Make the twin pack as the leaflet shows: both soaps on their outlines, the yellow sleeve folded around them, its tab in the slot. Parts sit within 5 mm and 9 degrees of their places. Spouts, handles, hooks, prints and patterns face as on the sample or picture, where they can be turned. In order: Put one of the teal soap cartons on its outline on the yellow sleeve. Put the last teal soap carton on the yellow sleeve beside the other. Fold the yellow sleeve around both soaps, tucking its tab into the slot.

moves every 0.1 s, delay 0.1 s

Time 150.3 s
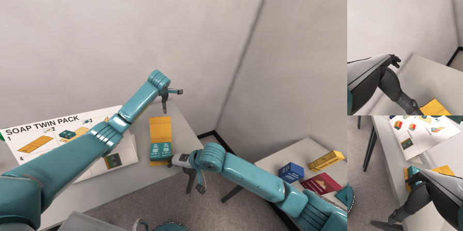C542 R509633305505600498414505551096t515488623i521606624m504606625e592592262 L489598385500600504508504400096t514535608i521373609m504381613e444578310 E514543

hold
hold
hold
hold
hold
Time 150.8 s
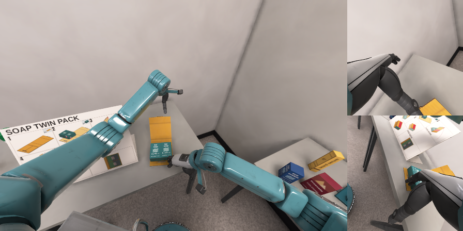C542 R509633305505600498414505551096t515488623i521606624m504606625e592592262 L489598385500600504508504400096t516537606i521370607m504370609e444578310 E514543

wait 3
R500504501 Lt500497503i500505504m500504503
R500509501 Lt500491507i500510508m500509507
R500513501 Lt500488509i500512509m500511509
R500515502 L500500501i500506504m500505504
R500513502500499500500 L499502505t500495504i500504503m500504504
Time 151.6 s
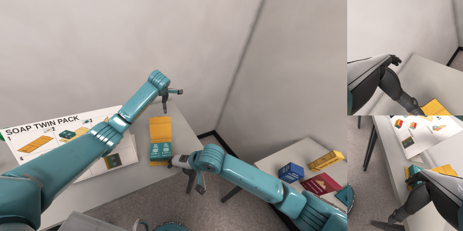C542 R509636306505600498414505551096t515488623i521606624m504606625e591592261 L489598385500600504508504400096t516529612i521379614m504378615e444578310 E514543

R500509502 L499506511t500502499i500503502m500501500
R500505501 L498514518t500506496i500501501m500502501
L498521522t499501499
L499529514t499497502m500501501
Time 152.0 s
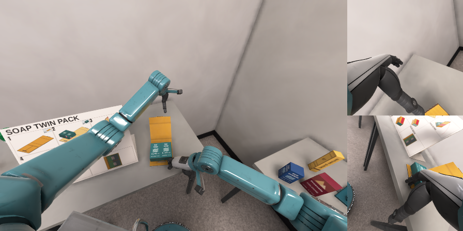C542 R509640306505600498414505550096t515488623i521606624m504606625e591593261 L488601389500600503508503400096t516527614i521383617m504381617e445577310 E514543

Rm500501500 L500531502t500497502
L500523488t500497502
L501509477t500495502i500505502m500503501
L502497468t500499500i501500500m501500500e485516489
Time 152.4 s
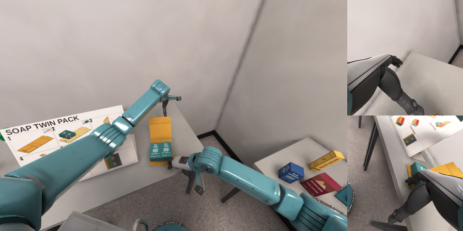C542 R509640306505600498414505550096t515488623i521606624m504606625e591593261 L488612391500600503508503400096t515525616i521383617m504382618e445580308 E514543

L503489462m500499500e485513490
L503487460i500498499
L503489459
L503494458t500501500
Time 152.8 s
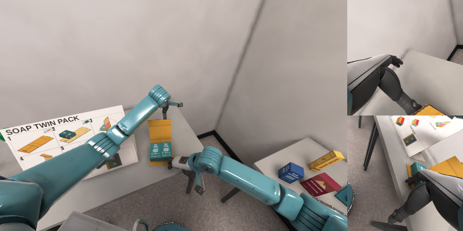C542 R509640307505600498414505550096t515488623i521606624m504606625e591593261 L489609376500600504508504400096t515523616i521383617m504382618e440587304 E514543

L503498458
L503502458t500502500
L503505459
L503510461t500502499
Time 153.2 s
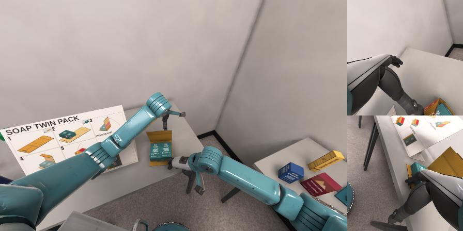C542 R509640306505600498414505550096t515488623i521606624m504606625e591593261 L490608358500600504508504400096t515523617i521383617m504382618e437593297 E514543

L503514464t499501499e494513485
L502516470e494511486
R501500500 L502517476t500501499e495510486
R506500500 L502519481e495509485
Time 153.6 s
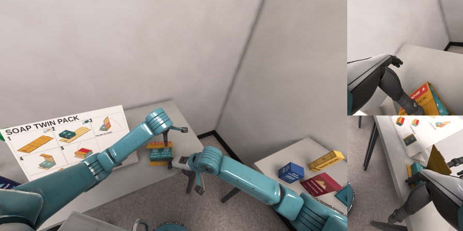C542 R509640306505600498414505550096t515488623i521606624m504606625e591593261 L492613343500600504508504400096t515524616i521383617m504382618e434599291 E514543

R513499501 L502521484e495509486
R525498501 L501523487e494508486
R533497503 L501524490t501500500
R532495510 L501524492t502499500
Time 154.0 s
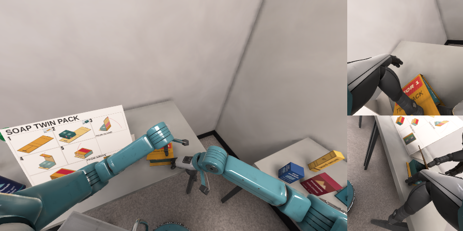C542 R515640307505600498414505550096t515488623i521606624m504607625e595592259 L492621336500600503508503400096t515525616i521383617m504382618e432602285 E514543

R525493518 L500523494
R515490528 L500519497
R507488534 L500514499t501500501
R502489529 L500508500t501500501
